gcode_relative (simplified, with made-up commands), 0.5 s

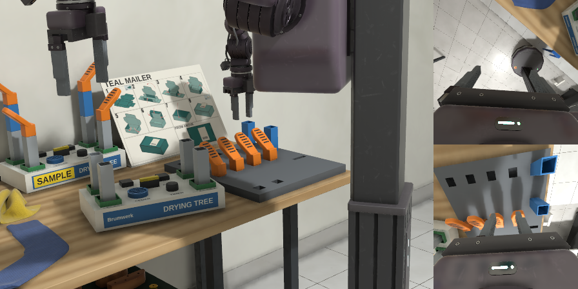R 384 -563 160, 0 1 -100, -51 -86 -1, 43. L 335 386 433, 0 0 -100, 0 -100 0, 110. Base. Camera -279 1340 616, 36 -90 -26, -93 -36 -4

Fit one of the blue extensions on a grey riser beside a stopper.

T1 G91 G1 X-59.4 Y-74.9 Z-20.4 A0.0 B-0.3 C2.3 S43.0
T2 G91 G1 X0.0 Y-0.3 Z0.1
